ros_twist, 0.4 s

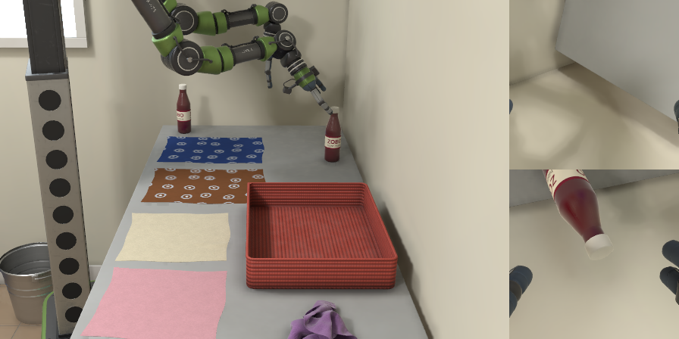R 745 -121 1024, 67 18 -72, 10 94 33, 104, tips 0 -60 146, 12 61 147, -12 61 147. L 727 221 1034, 48 0 -88, -88 0 -48, 126, tips 0 75 145, 12 -74 147, -12 -74 147. Base. Camera -39 -2017 1587, 26 89 -37, 96 -28 0

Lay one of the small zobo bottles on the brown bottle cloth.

right_twist: {linear: {x: -0.010, y: 0.003, z: -0.039}, angular: {x: -0.44, y: -0.15, z: 0.45}}
right_gripper: {position: 0.097}
right_thumb: {thumb_x: 0.000, thumb_y: 0.024, thumb_z: 0.000}
right_index: {index_x: 0.000, index_y: -0.015, index_z: 0.002}
right_middle: {middle_x: 0.000, middle_y: -0.015, middle_z: 0.002}
left_twist: {linear: {x: 0.000, y: 0.000, z: 0.000}, angular: {x: 0.00, y: 0.00, z: 0.00}}
left_gripper: {position: 0.126}
left_thumb: {thumb_x: 0.000, thumb_y: 0.000, thumb_z: 0.000}
left_index: {index_x: 0.000, index_y: 0.000, index_z: 0.000}
left_middle: {middle_x: 0.000, middle_y: 0.000, middle_z: 0.000}
cmd_vel: {linear: {x: 0.000, y: 0.000}, angular: {z: 0.000}}
